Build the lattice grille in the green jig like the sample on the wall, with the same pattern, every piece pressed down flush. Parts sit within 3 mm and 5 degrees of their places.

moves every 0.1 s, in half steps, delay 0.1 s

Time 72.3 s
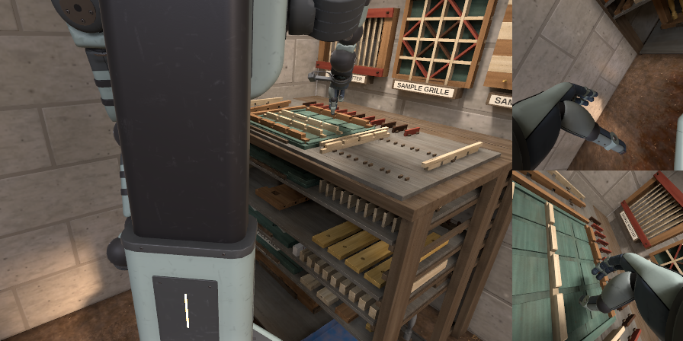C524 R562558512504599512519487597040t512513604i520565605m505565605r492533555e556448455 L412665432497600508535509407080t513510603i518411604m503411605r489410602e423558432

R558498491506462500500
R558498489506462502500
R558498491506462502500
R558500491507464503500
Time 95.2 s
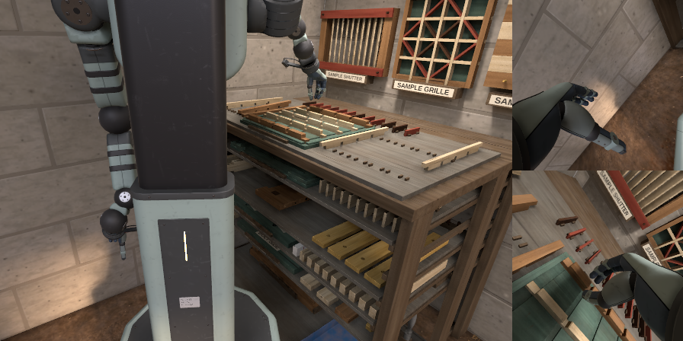C524 R554558558501600500576499565021t512522605i519556605m506556605r492534555e501452517 L388665463495600507550509414080t513510603i518411604m503411605r489410602e400558466

R566498417500538500500
R566500419500538500500
R566498419500536500500
R564498418500536500500
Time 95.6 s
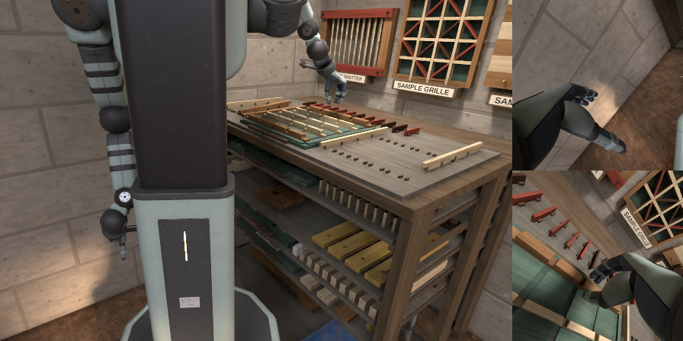C524 R568558540500600500592500540021t512522605i519556605m506556605r492534555e509450516 L388665463495600507550509414080t513510603i518411604m503411605r489410602e400558466

R564498418500538500500e537504500
R566498419500538500500
R564500418500538500500
R564500418500538500500
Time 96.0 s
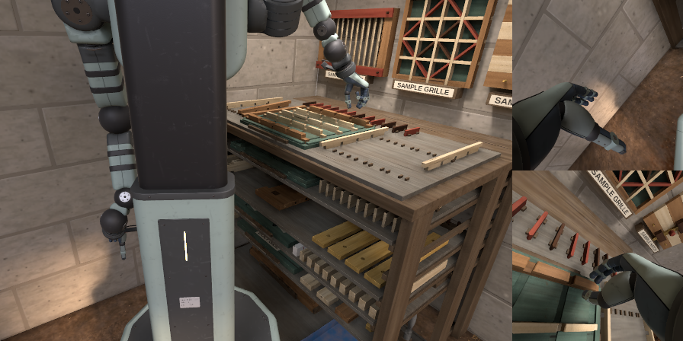C524 R583558522500600500599500512021t512522605i519556605m506556605r492534555e518450515 L388665463495600507550509414080t513510603i518411604m503411605r489410602e400558466

R566498419500536500500
R565498421501536498500
R563498420500538500500
R564498418500538500500
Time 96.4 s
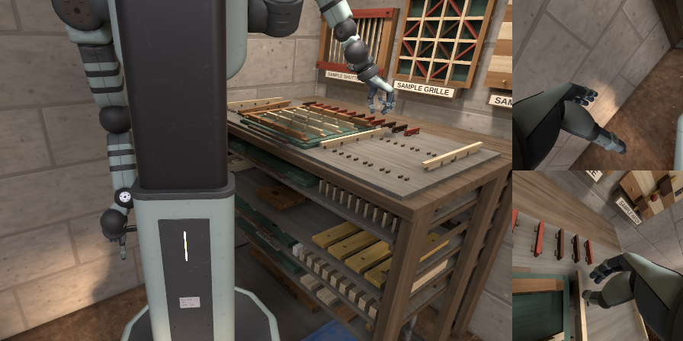C524 R598558504500600500599500484021t512522605i519556605m506556605r492534555e531451512 L388665463495600507550509414080t513510603i518411604m503411605r489410602e400558466

R564500418500538500500
R564498418500538500500
R563498420500536500500
R563498420500536500500
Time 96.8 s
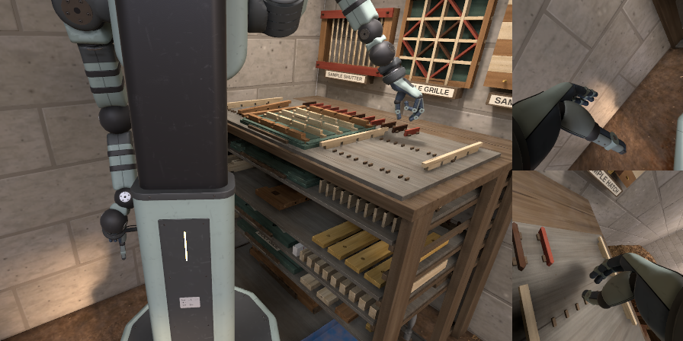C524 R613558486500600500590500456021t512522605i519556605m506556605r492534555e544454507 L388665463495600507550509414080t513510603i518411604m503411605r489410602e400558466

R563498420501538498500
R563500420501536498500
R562504424500534500500
R557508430500534500500
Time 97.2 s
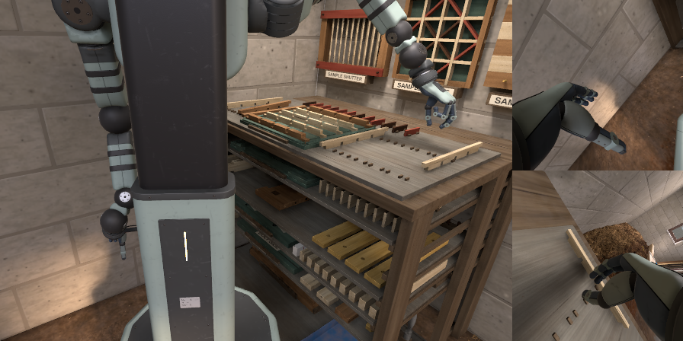C524 R627558468500600500574500433021t512522605i519556605m506556605r492534555e557458498 L388665463495600507550509414080t513510603i518411604m503411605r489410602e400558466

R546516441500528500500
R533524455500520500500
R520526473500512500500
R507524488
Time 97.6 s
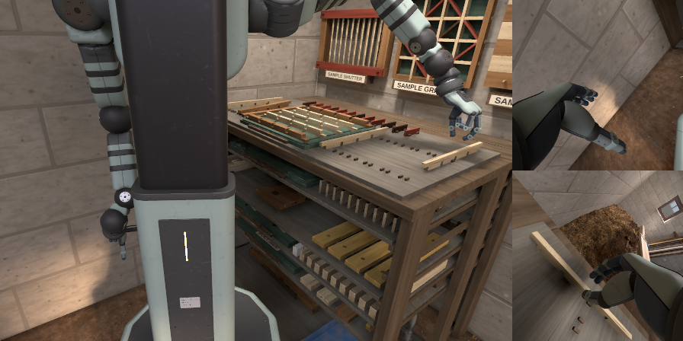C524 R637563457499600500559501420021t512522605i519556605m506556605r492534555e567466490 L388665463495600507550509414080t513510603i518411604m503411605r489410602e400558466

R500512496499500497500
R499502497
hold
hold
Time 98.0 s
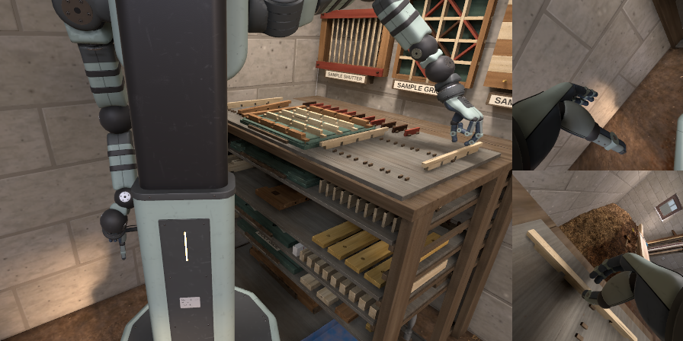C524 R637565456500600500559500419021t512522605i519556605m506556605r492534555e569469489 L388665463495600507550509414080t513510603i518411604m503411605r489410602e400558466

hold
hold
R496498498
hold
R496498498
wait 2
R499504497
R500512496500502500500
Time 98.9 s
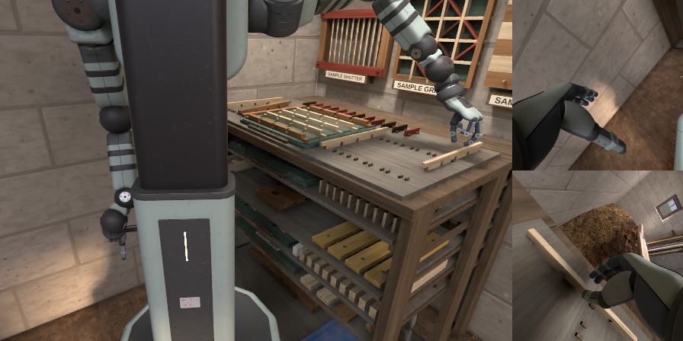C524 R637566456500600500559500419021t512522605i519556605m506556605r492534555e569469489 L388665463495600507550509414080t513510603i518411604m503411605r489410602e400558466

R500520494
R500526496t500502500i501499500m500499500
R499522497t500505500i501496500m500496500
R499516497t500505500i500496500
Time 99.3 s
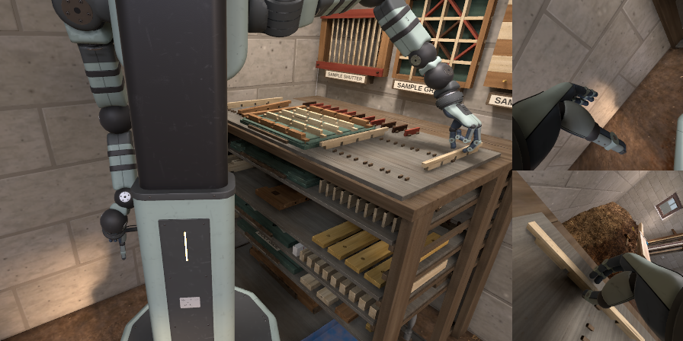C524 R637571455500600500558500419020t512523605i520556605m506556605r492534555e571472488 L388665463495600507550509414080t513510603i518411604m503411605r489410602e400558466

Rt500505500i500495500m500496500
Rt500505500i500495500m500496500
R498498499t500505500i500495500m500496500
Rt500505500i500495500m500496500
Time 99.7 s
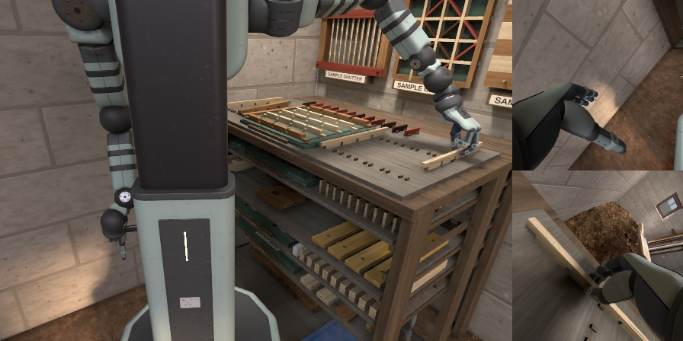C524 R637572455500600500558499419008t512529605i520550606m506550605r492534555e571474488 L388665463495600507550509414080t513510603i518411604m503411605r489410602e400558466

Rt500502499i499498499m499500500
Rt501507497i499497498m499498498r500500499
R498498499t501512495i499495497m499496497r500500497
R499486497t502514495i499494498m500494498
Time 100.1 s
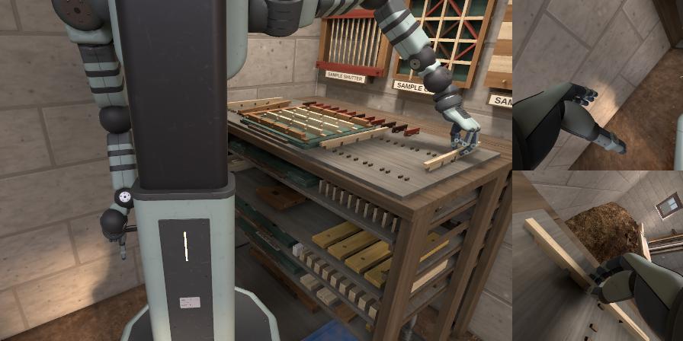C524 R637572455500600500558500419007t512530604i520549605m505550605r492534555e571474488 L388665463495600507550509414080t513510603i518411604m503411605r489410602e400558466

R499470497t502512496
R497452497r500500498
R495438496m500494497r500500498
R488430502500492500500t501512496r500500498
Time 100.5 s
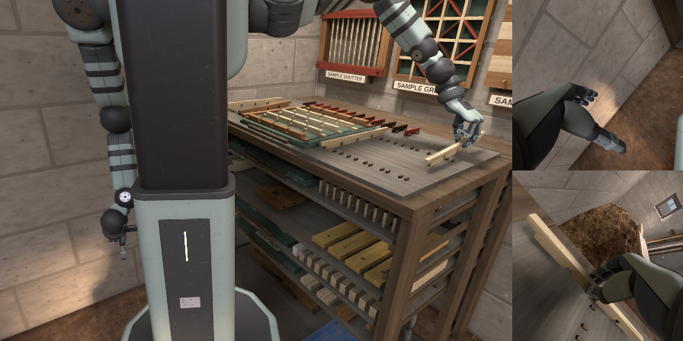C524 R637565455500600500558500419006t513531604i520549605m505550605r492534552e570470489 L388665463495600507550509414080t513510603i518411604m503411605r489410602e400558466

R481432505500482500500
R472450510500474500500r500500498
R465472516500466500500
R462484519500462500500e469478524
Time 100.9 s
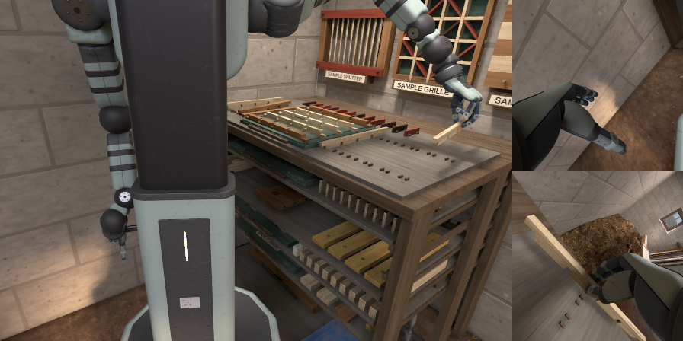C524 R633553458500600500570499429005t512531604i520549605m506549605r492534549e563459492 L388665463495600507550509414080t513510603i518411604m503411605r489410602e400558466

R462490519500464500500r500501498
R463494517500464500500
R461496516500464500500
R461496516500462500500
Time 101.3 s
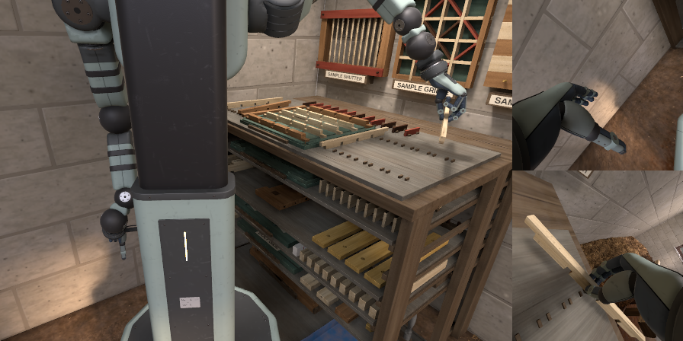C524 R625551462501600499588499452005t512531604i520549605m506549605r492535547e557454496 L388665463495600507550509414080t513510603i518411604m503411605r489410602e400558466

R462496519502462501500r500501500
R463498517502464501500
R463498517500464500500
R462498519500464500500
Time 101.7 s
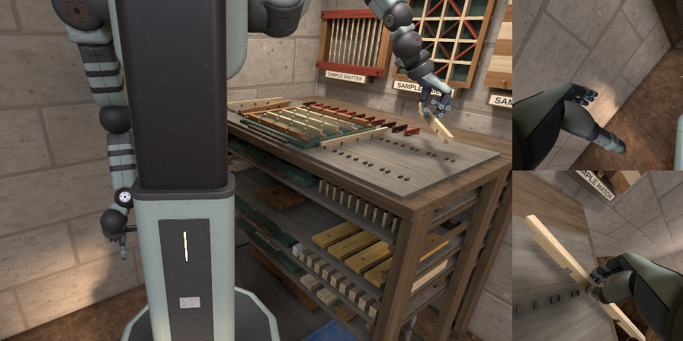C524 R617551467501600500598499479005t512531604i520549605m506549605r492536547e554450497 L388665463495600507550509414080t513510603i518411604m503411605r489410602e400558466

R462498519500464500500
R463498517500462500500
R461498516500462500500
R461500516500464500500
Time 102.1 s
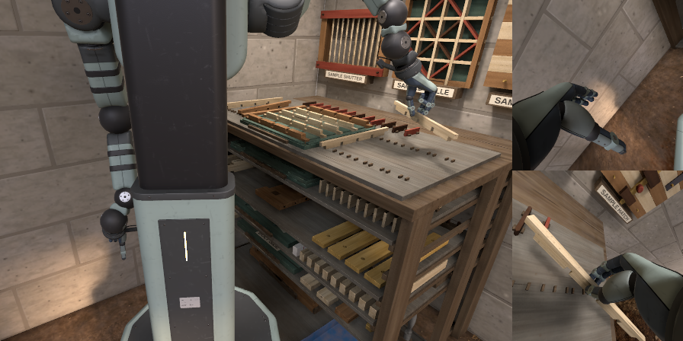C524 R608551471501600500600499507005t512531604i520549605m506549605r492536547e553447495 L388665463495600507550509414080t513510603i518411604m503411605r489410602e400558466

R462500519502464501500
R462498519502462501500
R463498517500462500500
R461498516500462500500
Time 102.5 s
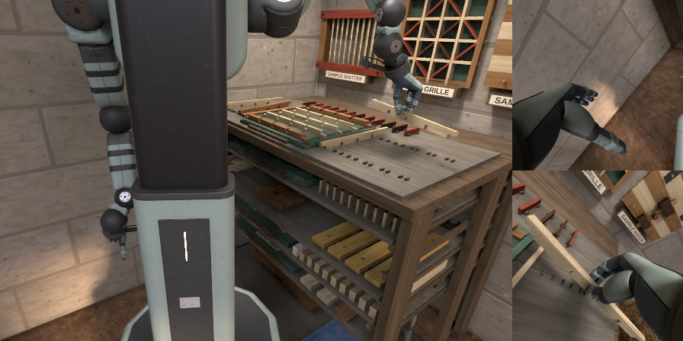C524 R600551476501600500594499535005t512531604i520549605m506549605r492536547e554445490 L388665463495600507550509414080t513510603i518411604m503411605r489410602e400558466

R460498518500462500500
R462498519500462500500
R463498517500462500500
R463498517500462500500
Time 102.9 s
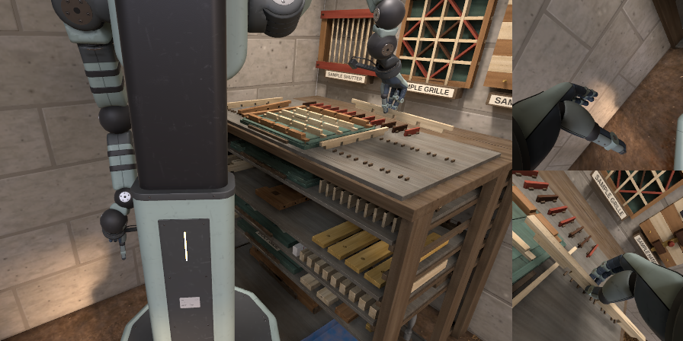C524 R592551480501600500580499560005t512531604i520549605m506549605r492536547e557443485 L388665463495600507550509414080t513510603i518411604m503411605r489410602e400558466

R462498519500464500500
R462498519500464500500
R463498517500462500500e505510504
R461500516500462500500e503516519
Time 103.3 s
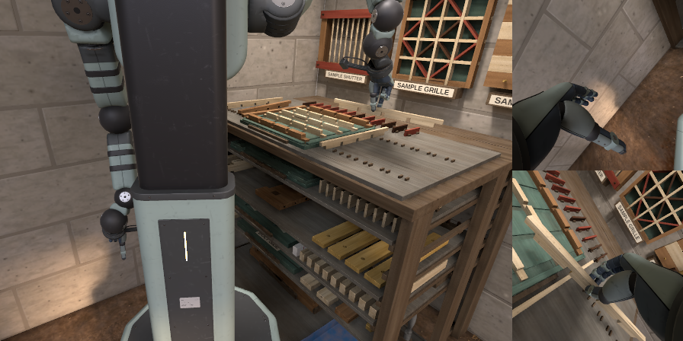C524 R584551485501600500560499580005t512531604i520549605m506549605r492536547e559442481 L388665463495600507550509414080t513510603i518411604m503411605r489410602e400558466

R460500518500462500500e502510512
R462498519500464500500
R463496517500464500500
R463496517500462500500
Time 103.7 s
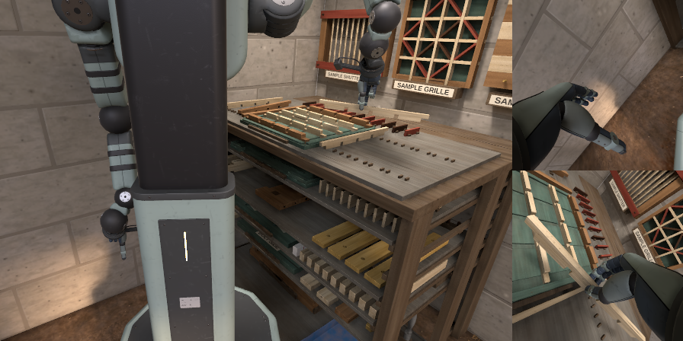C524 R576551489500600500535500594005t512531604i520549605m506549605r492536547e559444483 L388665463495600507550509414080t513510603i518411604m503411605r489410602e400558466

R463498517500462500500
R462500519500464500500
R462498519500464500500
R461498516500462500500
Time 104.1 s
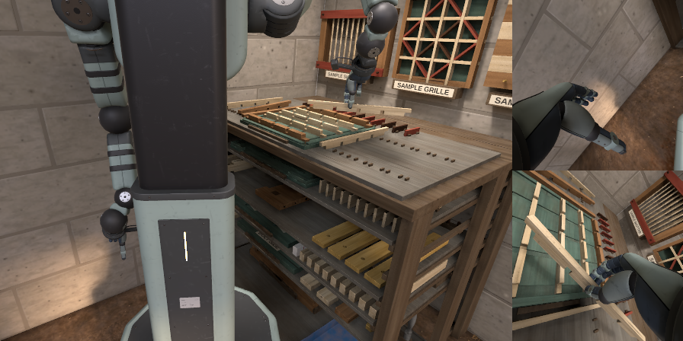C524 R568551494500600500507500600005t512531604i520549605m506549605r492536547e558444484 L388665463495600507550509414080t513510603i518411604m503411605r489410602e400558466

R461498516500462500500
R463500517500464500500
R463502517502464501500
R463504517503464499500
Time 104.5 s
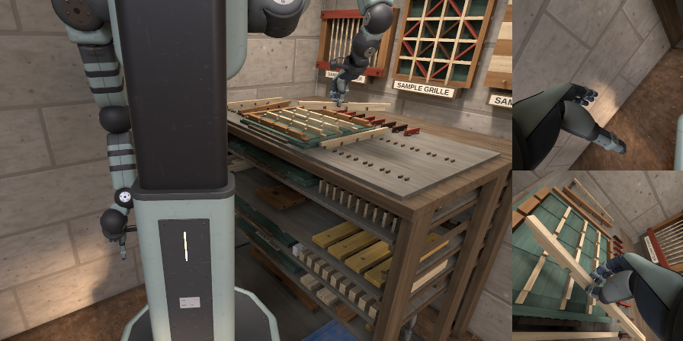C524 R560551498500600500478500598005t512531604i520549605m506549605r492536547e555443487 L388665463495600507550509414080t513510603i518411604m503411605r489410602e400558466

R461506516501464498500
R463508515500464500500
R468510515500468500500
R482508508500482500500
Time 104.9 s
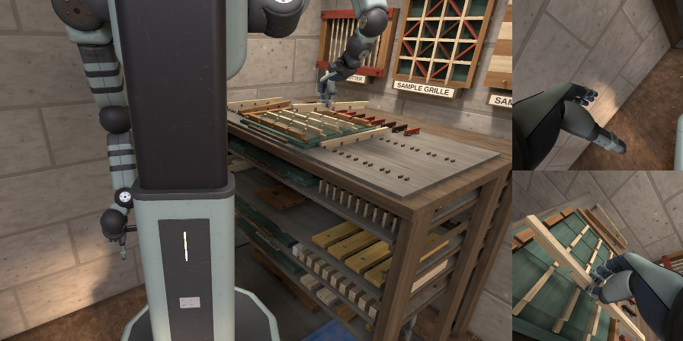C524 R552553503500600501452499588005t512531604i520549605m506549605r492536547e553444491 L388665463495600507550509414080t513510603i518411604m503411605r489410602e400558466

hold
hold
hold
R490510503500492500500
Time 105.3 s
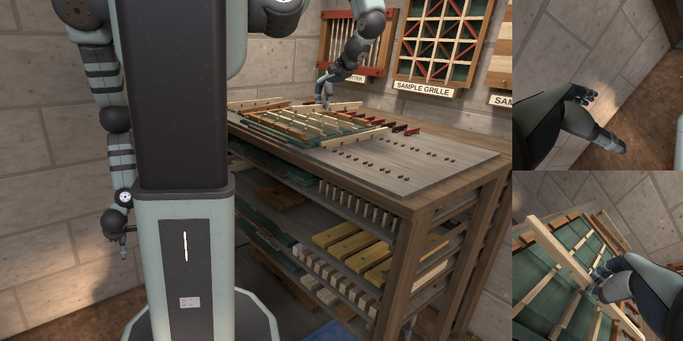C524 R551554503500600501448499585005t512531604i520549605m506549605r492536547e553445492 L388665463495600507550509414080t513510603i518411604m503411605r489410602e400558466

R482522506500486500500
R487524505501490498500
R495520502501496498500
R497510497500498500500
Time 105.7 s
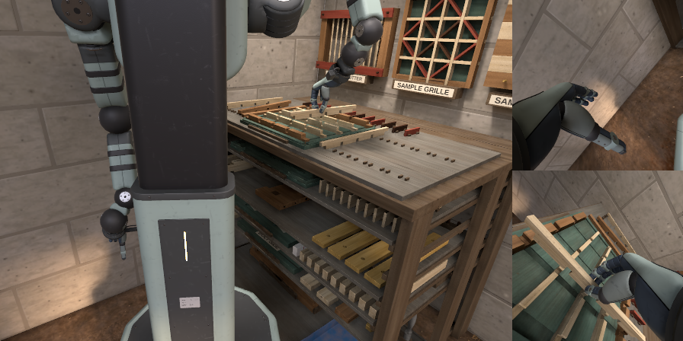C524 R548558505501600501442499581005t512531604i520549605m506549605r492536547e554448494 L388665463495600507550509414080t513510603i518411604m503411605r489410602e400558466

hold
hold
hold
R493506495503504497500
R490514492507506494500
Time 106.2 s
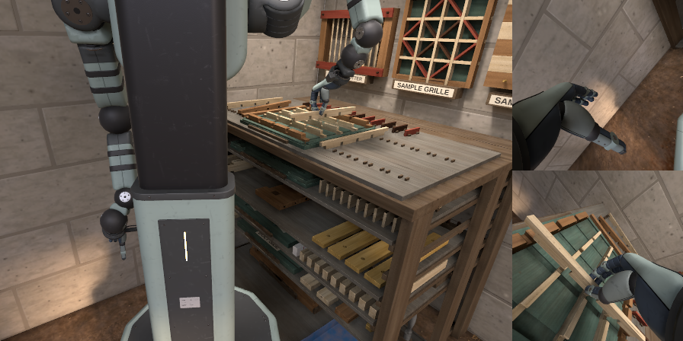C524 R548559504500600501442499581005t512531604i520549605m506549605r492536547e555449494 L388665463495600507550509414080t513510603i518411604m503411605r489410602e400558466

R493516491506504496500
R498514495t502511497m499494497
R499510497
R498508499
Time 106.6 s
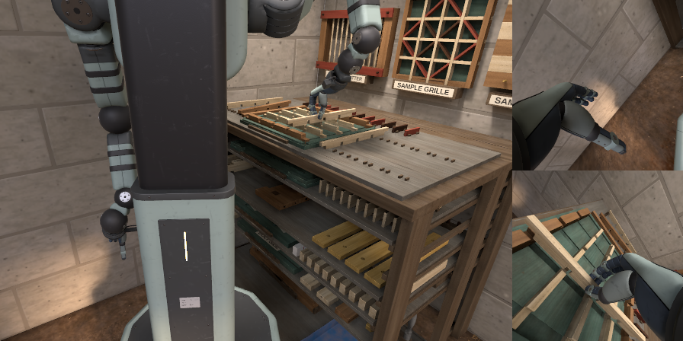C524 R547563503503600505444498583006t512531604i520549605m506549605r492536547e559453493 L388665463495600507550509414080t513510603i518411604m503411605r489410602e400558466

hold
hold
hold
R499500497496498498500
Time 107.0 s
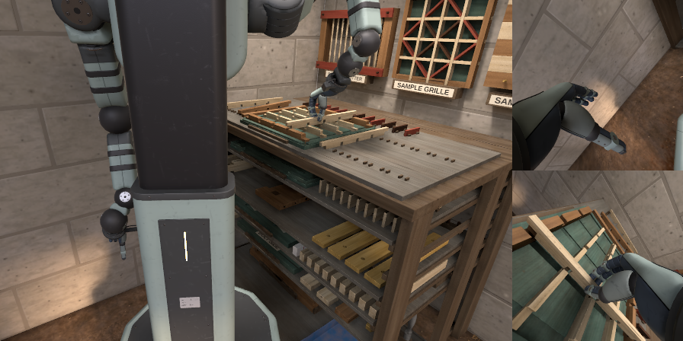C524 R547564504503600505444498583006t513531605i520549605m505549605r492536547e559454493 L388665463495600507550509414080t513510603i518411604m503411605r489410602e400558466

R498502499494496498500
R498506499494496498500
R496508498493498495500
R496510498487500490500t501512496
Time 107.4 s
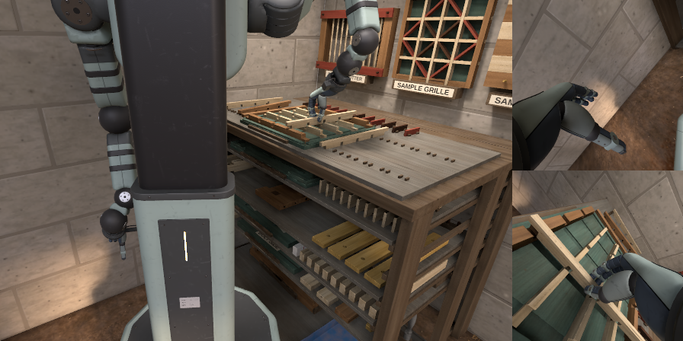C524 R547565504504600501442502581005t513531605i520549605m505548604r492536547e558453494 L388665463495600507550509414080t513510603i518411604m503411605r489410602e400558466

R496510498480500485500
R499508497485500489500
R499508497
R499506497500500500500
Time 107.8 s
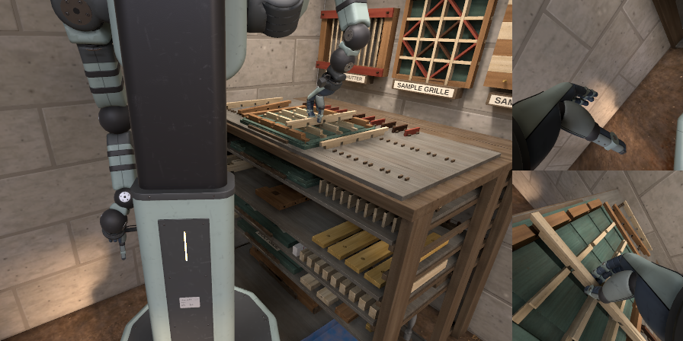C524 R547566504512599491443514581005t513530605i520549605m505548604r492536547e550451500 L388665464495600507550508414080t513510603i518411604m503411605r489410602e400558466

R498506499504500502500
R499506497508500506500
R502506496511500509500
R502506494513500510500t500512495m500497499
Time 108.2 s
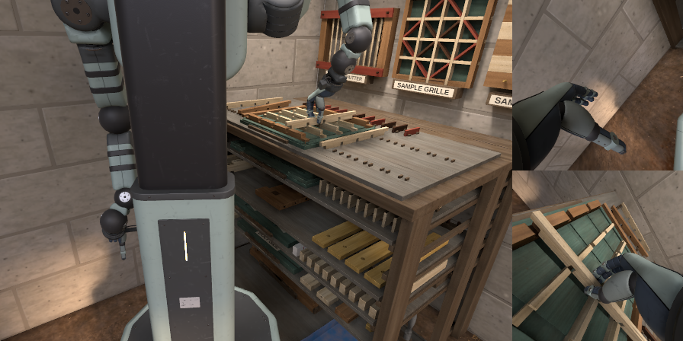C524 R547567504509599495442509581005t512530605i520548605m505548604r492536547e553452499 L388665463495600507550509414080t513510603i518411604m503411605r489410602e400558466

R503506493511500509500
R502508494507500505500
hold
R499506497500500500500
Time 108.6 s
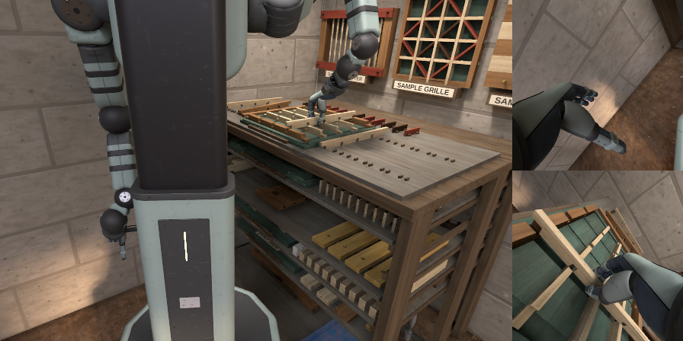C524 R547567504504600502442501582005t512531604i520549605m505549604r492536547e559456495 L388665463495600507550509414080t513510603i518411604m503411605r489410602e400558466

hold
hold
hold
R500502496507502505500t503521492i498489496m499491496
R500502496510504506500t505532483i497483492m499485492r500500501
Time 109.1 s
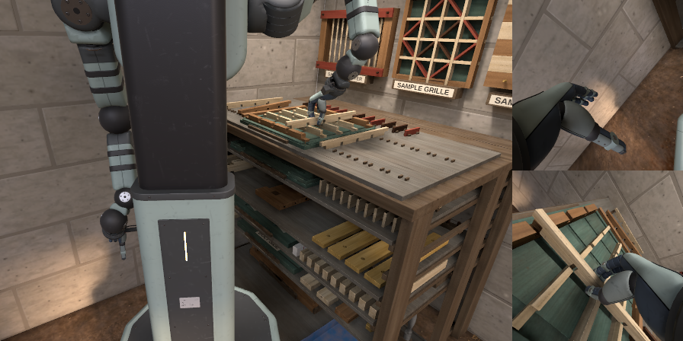C524 R547568504503600502442500582005t512531604i520549605m505549604r492536547e559456495 L388665463495600507550509414080t513510603i518411604m503411605r489410602e400558466

R500506496t506536478i496481490m499483490
R497508497498500499500r499500500
R498510495504500502500
R500514496510500506500i494481490r500500499
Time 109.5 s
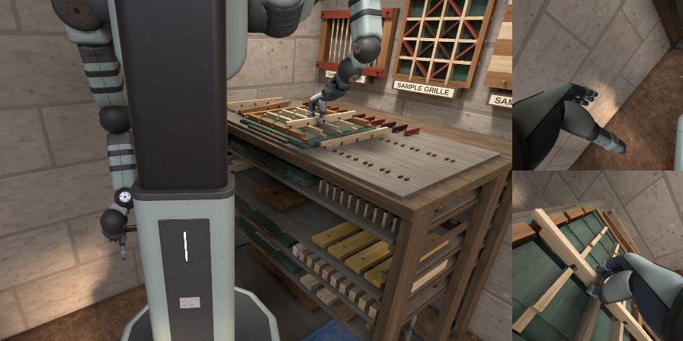C524 R547568503502600506444496583003t511532604i521548605m505548604r491536548e562458492 L388665463495600507550509414080t513510603i518411604m503411605r489410602e400558466

R499516497501500503500
R498518499488500493500t507536477i495481491m499483491
R498518499494500498500
R499518497507500505500
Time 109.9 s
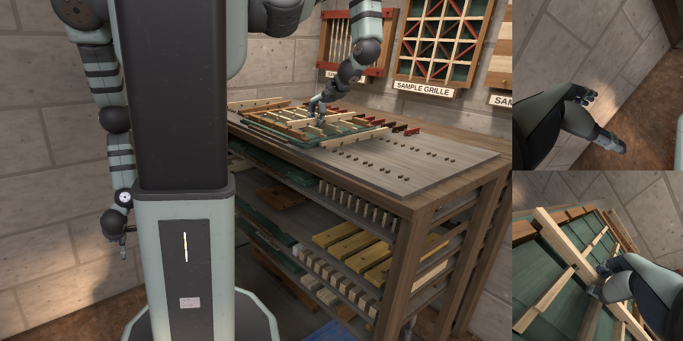C524 R547569503502600505444497583003t511532604i521548605m505548604r492536547e563459492 L388665463495600507550509414080t513510603i518411604m503411605r489410602e400558466

hold
R501512498498498499500
hold
Rt506532479i496483491
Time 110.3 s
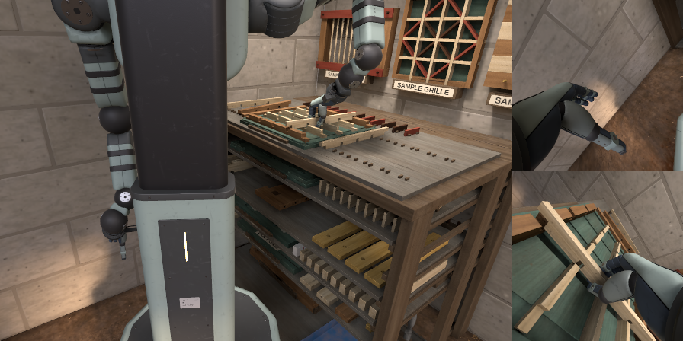C524 R547571503501600508443494582000t512536602i520546604m505545603r492536547e565462490 L388665463495600507550509414080t513510603i518411604m503411605r489410602e400558466

hold
hold
hold
R498498499t505530482i496485493m499488493
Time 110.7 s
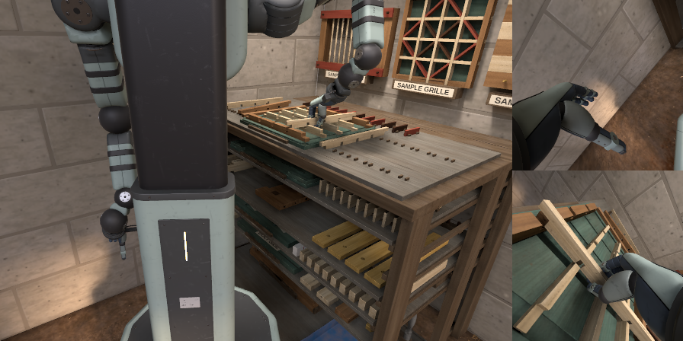C524 R547571503501600508443494582000t512536603i520545604m505545603r492536547e565461490 L388665463495600507550509414080t513510603i518411604m503411605r489410602e400558466

R500496500t503521490i497490496m499492496
Rt501507498i499497499m500497499
Rt500499500i501500500m500500499
R498498499m500500499
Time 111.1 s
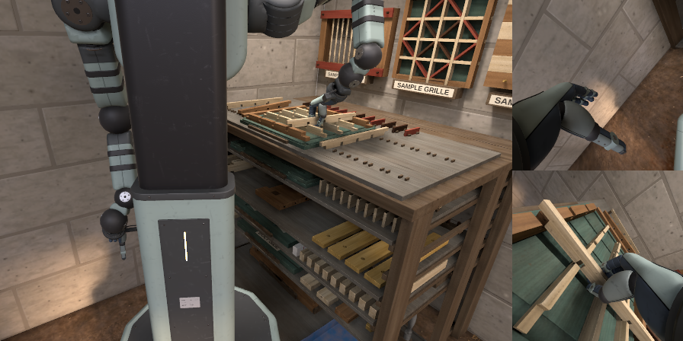C524 R547571503501600508444494582000t512534603i520546605m505545604r492536547e565461491 L388665463495600507550509414080t513510603i518411604m503411605r489410602e400558466

Rt500500499i500500499m500501499
Rt500500499i500501499
Rt500498500i500503500m500503500
Rt500492500i500508500m500508500r500500502
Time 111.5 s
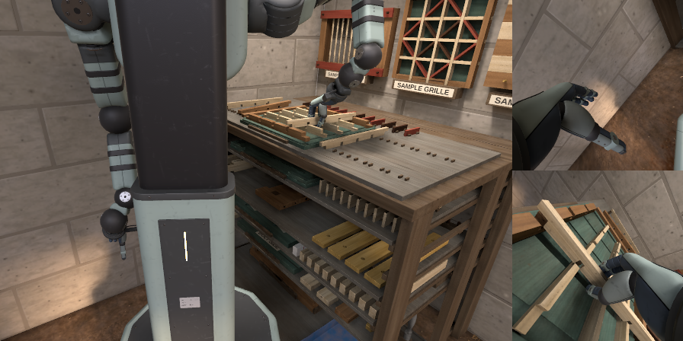C524 R547571504500600507444494582002t512532603i521547604m505547604r492536547e565461491 L388665463495600507550509414080t513510603i518411604m503411605r489410602e400558466

Rt500490501i500509501m500510501r500498505
Ri499506501m500507501r500498506
R498496499m500502501r500499505
R498488499t500499501r500500504
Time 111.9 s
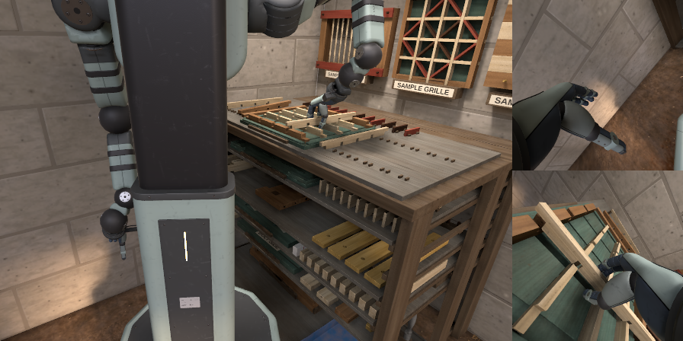C524 R547570504500600507444494582021t512523604i520556605m505557605r492534552e565461491 L388665463495600507550509414080t513510603i518411604m503411605r489410602e400558466

R497478497498500499500
R486474492491500501500
R476476490487500501500
R481486494
